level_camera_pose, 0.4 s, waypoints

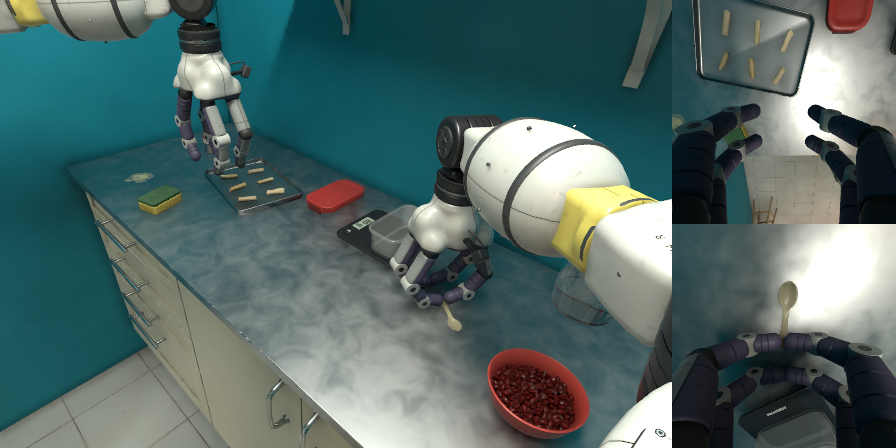R 224 580 617, 0 100 0, -97 0 -25, 2, tips 29 -15 210, 29 13 210, -29 11 209, -29 -11 209. L -274 408 899, 0 100 0, 70 0 -71, 78, tips 29 51 234, 29 -52 235, -29 -52 234, -29 52 234. Camera 577, 2 55 83, 100 -3 0
R556645404500600500403500475002t500500500i500500500m500500500r500500500 L432602475500600500570500429078t500500500i500500500m500500500r500500500

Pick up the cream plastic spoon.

R556643404500600500403500475000t500502499i500497499m500498499r500502499 L432602475500600500570500429069t500496500i500507499m500507499r500493499
